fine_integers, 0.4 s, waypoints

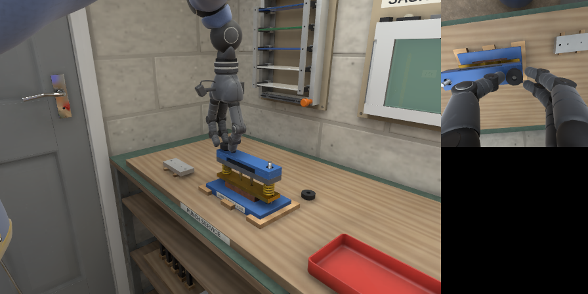R 696 146 922, -1 0 -100, -17 99 0, 37, tips 0 -31 177, 15 29 178, -15 29 178. Camera 450 -556 1170, 29 90 -34, 95 -32 -2
69596,14597,92169,2690,-31226,-6,3744,0,-3057,17705,1517,2934,17822,-1517,2939,17828

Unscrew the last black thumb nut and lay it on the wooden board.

69407,14660,92169,-9721,-29798,24,3796,0,-3053,17711,1517,2996,17817,-1517,2980,17839
